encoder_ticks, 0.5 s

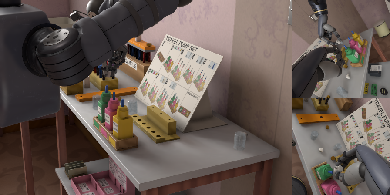R joints 116 13 -104 117 -98 70 -91, 404 52 1016, -18 -6 -98, 93 30 -19, 10, tips 15 33 124, 24 58 125, 7 57 125, -10 43 56, -22 42 51. L joints 76 97 -86 130 139 -44 -68, 352 236 996, 11 -36 -93, -25 89 -38, 0, tips 33 -78 95, 29 -110 121, 5 -41 64, -10 -38 59, -22 -37 55. Torso joints 676. Base. Camera -430 -1013 1413, 65 68 -34, 73 -68 1
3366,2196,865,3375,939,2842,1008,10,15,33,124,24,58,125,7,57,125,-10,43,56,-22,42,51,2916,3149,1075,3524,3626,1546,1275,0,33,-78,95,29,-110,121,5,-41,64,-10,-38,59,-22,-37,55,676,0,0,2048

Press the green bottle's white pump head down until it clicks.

3343,2184,878,3296,1036,2863,913,0,17,47,120,23,51,123,6,48,121,-10,43,56,-21,42,51,2916,3150,1075,3524,3626,1546,1274,0,33,-78,95,29,-110,121,5,-41,64,-10,-38,59,-22,-38,55,676,0,0,2048
